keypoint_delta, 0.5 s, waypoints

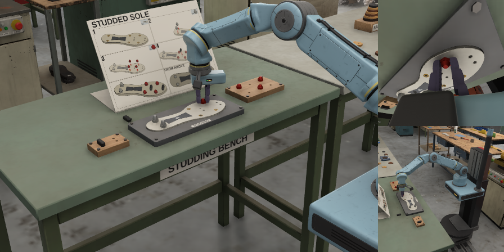R 17 690 1548, 0 100 0, 99 0 12, 16. Base. Camera 1608, -1 45 89, 100 3 0

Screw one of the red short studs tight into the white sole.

R504500508523500520475500478 B500500500
